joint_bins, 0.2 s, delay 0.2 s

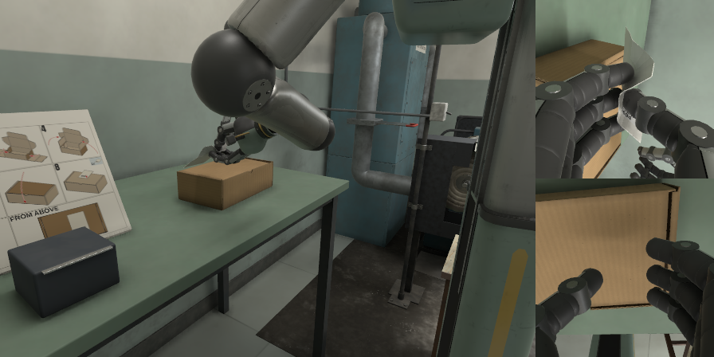R joints 97 28 -127 83 -57 10 -116, 585 -224 168, 0 -1 -100, -14 -99 1, 35, tips 0 -27 144, 23 25 146, 0 25 146, -23 25 146. L joints 40 25 -109 109 78 -58 -156, 503 15 169, 87 -16 -47, 47 -8 88, 0, tips 0 7 144, 23 -3 145, 0 -7 147, -23 0 145. Torso joints 887. Base. Camera 75 722 336, 37 -89 -28, -92 -39 2

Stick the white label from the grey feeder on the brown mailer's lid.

128 128 128 128 128 128 128 71 128 128 128 128 128 128 128 128 128 128 128 128 126 100 133 100 126 122 127 1 128 128 128 128 128 128 128 128 128 128 128 128 128 128 128 128
